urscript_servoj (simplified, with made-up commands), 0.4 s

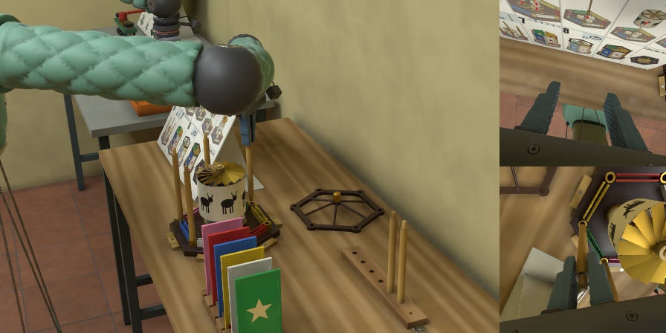R joints 86 38 -101 110 -98 78 -61, 709 -93 207, 0 0 -100, -72 -69 0, 13. L joints 84 57 -92 127 -98 86 -110, 606 225 272, 0 0 -100, 0 -100 0, 50. Torso joints 771. Base. Camera 192 -1670 920, 28 86 -43, 94 -33 -4
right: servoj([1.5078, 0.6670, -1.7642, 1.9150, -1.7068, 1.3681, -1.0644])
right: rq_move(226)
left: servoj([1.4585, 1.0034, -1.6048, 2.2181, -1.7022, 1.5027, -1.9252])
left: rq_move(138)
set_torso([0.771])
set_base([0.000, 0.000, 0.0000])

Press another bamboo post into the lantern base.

right: servoj([1.5075, 0.6704, -1.7645, 1.9155, -1.7070, 1.3676, -1.0674])
right: rq_move(255)
set_base([0.000, 0.000, -0.0002])
